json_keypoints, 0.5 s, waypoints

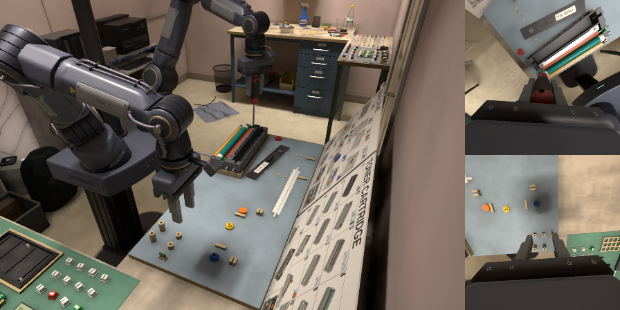R 504 -338 167, 0 0 -100, 1 -100 0, 40. L 446 228 222, -1 0 -100, -64 -77 1, 33. Base. Camera 818 -738 636, -36 75 -55, 91 42 -2
{"right": {"points": [504.0, -337.7, 286.9, 503.5, -307.8, 166.9, 504.0, -368.1, 167.0]}, "left": {"points": [446.9, 228.5, 341.6, 429.3, 208.1, 221.7, 463.0, 248.6, 221.5]}, "base": [0.0, 0.0, 0.000]}

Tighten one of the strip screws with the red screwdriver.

{"right": {"points": [504.2, -337.9, 286.8, 503.7, -308.0, 166.7, 504.2, -368.3, 166.8]}, "left": {"points": [446.5, 227.4, 338.9, 436.8, 229.5, 218.9, 456.0, 224.1, 219.0]}, "base": [0.0, -0.1, 0.000]}
